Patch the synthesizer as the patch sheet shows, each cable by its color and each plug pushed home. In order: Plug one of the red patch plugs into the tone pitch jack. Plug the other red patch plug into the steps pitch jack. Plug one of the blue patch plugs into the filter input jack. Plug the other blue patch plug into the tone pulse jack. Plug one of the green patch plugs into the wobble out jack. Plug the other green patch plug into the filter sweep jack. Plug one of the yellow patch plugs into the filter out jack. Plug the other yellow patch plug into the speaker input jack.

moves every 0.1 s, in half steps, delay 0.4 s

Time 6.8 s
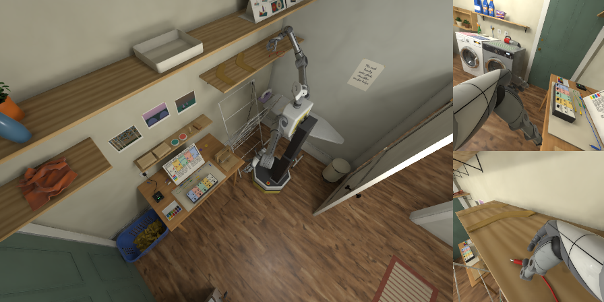C557 R614735712481576438405500530009t517532622i518569624m507547580r489544572e696752689 L548889461425566508514504599104t509510633i525388635m506387635r489387631e583802423

hold
R506498496
R506496496
hold
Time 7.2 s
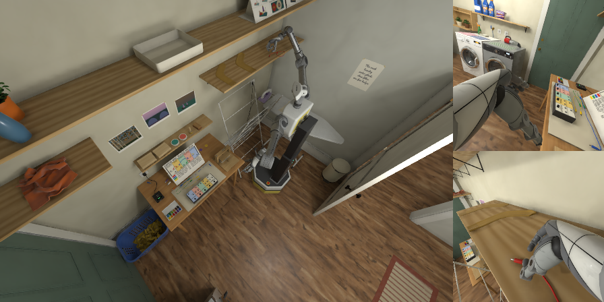C557 R614735712481576438404500529009t517532622i518569624m507547580r489544572e696752689 L548889461425566508514504599104t509510633i525388635m506387635r489387631e582802423

hold
hold
R498510490498500502500
R497522480496500502500
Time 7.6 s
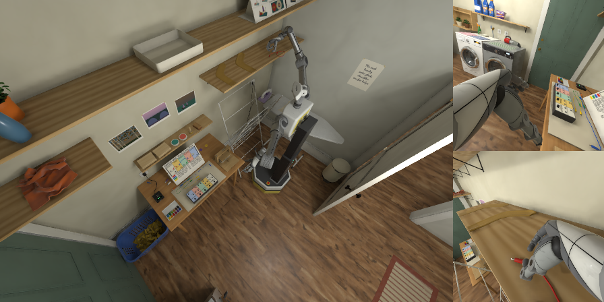C557 R614735712481576438404500529009t517532622i518569624m507547580r489544572e696752689 L548889461425566508514504599104t509510633i525388635m506387635r489387631e583802423

R497526478494500502500
R497524480494500502500
R497522484496500502500
R499518488
R500514492
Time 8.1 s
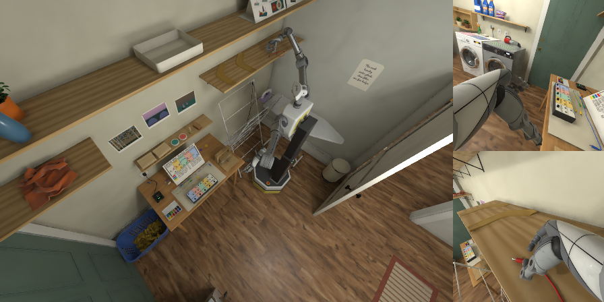C557 R613738709481575437404500529009t517532622i518569624m507547580r489544572e700756690 L548889461425566508514504599104t509510633i525388635m506387635r489387631e582802423

R500508496t500502500i500498500
R502504498t501505500i501495500
R504502498t501505500
Rt501505500i501495500
